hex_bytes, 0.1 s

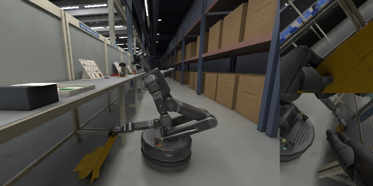R 111 273 1637, 0 100 0, -26 0 -96, 30, tips 56 104 74, 26 144 97, 4 153 102, -18 145 97, -41 124 84. L -268 595 1068, -49 85 16, 82 52 -25, 0, tips 16 -40 124, 21 -52 126, 5 -51 125, -13 -49 121, -29 -49 109. Base. Camera 938, 0 18 98, 100 2 0

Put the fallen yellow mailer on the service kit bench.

800800800800800800B0E8008008008008008008008008008008008008008008007C480A7428257AE7B7FFF800800800800800800800800800800800800800800800800800800
